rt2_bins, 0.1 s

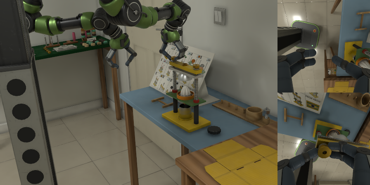R 548 145 284, 9 -14 -99, 60 -78 16, 20, tips 0 -19 129, 12 17 130, -12 19 130. L 303 156 282, 0 0 -100, 99 13 0, 34, tips 0 27 130, 12 -25 131, -12 -25 131. Base. Camera 59 -1288 732, 20 91 -37, 97 -24 -7

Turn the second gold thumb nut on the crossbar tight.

0 128 128 128 129 128 85 245 128 128 128 128 128 128 128 128 128 128 128 128 128 128 128 186 128 128 128 128 128 128 128 128 128 128 128 128
